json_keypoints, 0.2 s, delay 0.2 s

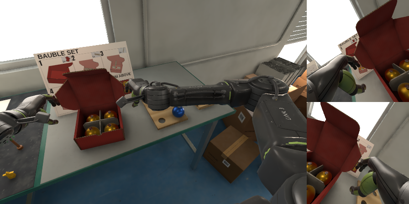R 564 -133 140, 44 14 -89, 90 -3 44, 56, tips 15 11 124, 24 83 126, 6 82 125, -10 40 66, -21 39 60. L 591 158 141, 41 -22 -89, -89 13 -44, 56, tips 15 -12 124, 24 -82 125, 7 -82 125, -10 -40 66, -22 -39 60. Base. Camera 99 -33 533, 68 -29 -67, -40 -92 0
{"right": {"points": [511.0, -150.3, 245.9, 530.1, -132.4, 122.8, 598.1, -134.3, 156.5], "thumb": [14.6, 11.5, 124.5], "index": [24.3, 82.7, 126.1], "middle": [6.1, 82.1, 125.3], "ring": [-9.7, 40.1, 65.7], "little": [-21.0, 39.4, 59.9]}, "left": {"points": [541.9, 184.8, 247.3, 557.0, 162.9, 124.3, 624.2, 152.9, 157.7], "thumb": [14.8, -11.6, 124.0], "index": [24.1, -82.5, 125.1], "middle": [6.5, -82.1, 125.4], "ring": [-9.8, -40.0, 66.1], "little": [-21.5, -39.0, 59.8]}, "base": [0.0, 0.0, 0.000]}

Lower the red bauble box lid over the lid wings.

{"right": {"points": [561.7, -178.8, 272.0, 552.7, -141.4, 152.2, 625.8, -139.6, 171.1], "thumb": [14.7, 11.5, 123.8], "index": [23.4, 81.5, 125.5], "middle": [5.8, 81.6, 125.6], "ring": [-9.8, 40.0, 65.6], "little": [-21.7, 39.5, 59.4]}, "left": {"points": [595.7, 203.0, 272.6, 580.3, 167.7, 152.9, 651.6, 153.2, 171.6], "thumb": [14.7, -11.6, 124.0], "index": [23.6, -82.1, 125.4], "middle": [6.6, -82.0, 125.3], "ring": [-10.1, -40.1, 65.3], "little": [-21.4, -39.1, 60.0]}}
